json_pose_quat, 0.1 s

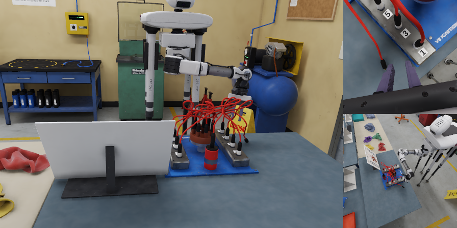R 655 243 129, 25 -16 -95, -50 -86 1, 26. Base. Camera 1907 -283 605, -93 14 -33, 14 99 4
{"arm": {"position": [0.655, 0.243, 0.129], "rotation": [0.045, 0.954, -0.257, 0.146], "gripper": 0.026}, "base": [0.000, 0.000, 0.000]}

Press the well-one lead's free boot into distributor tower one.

{"arm": {"position": [0.683, 0.278, 0.112], "rotation": [0.007, 0.952, -0.306, 0.010], "gripper": 0.032}}
